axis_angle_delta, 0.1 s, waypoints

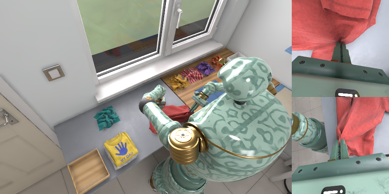R 282 -184 83, -7 64 -76, 100 0 -10, 4. L 471 -3 14, 1 1 -100, 57 82 1, 4. Base. Camera -31 490 1049, 49 -37 -79, -55 -83 5

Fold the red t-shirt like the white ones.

right position: 0.1 0.0 0.0; gripper: 0.6
left position: 0.0 0.0 -0.2; rotation: -0.03 1.00 0.02 0.7; gripper: 0.0
base: 0.0 0.0 0.0
